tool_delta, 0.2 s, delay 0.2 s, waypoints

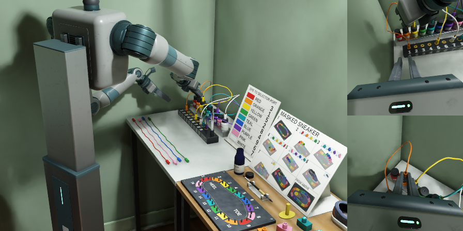R 144 870 2376, 48 67 57, 76 0 -65, 12. L -42 877 2327, 67 67 31, 37 7 -93, 21. Base. Camera 1813, 0 39 92, 100 1 0

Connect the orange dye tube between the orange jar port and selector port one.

R482500514499500499488 L500500500500499500500 B500500500
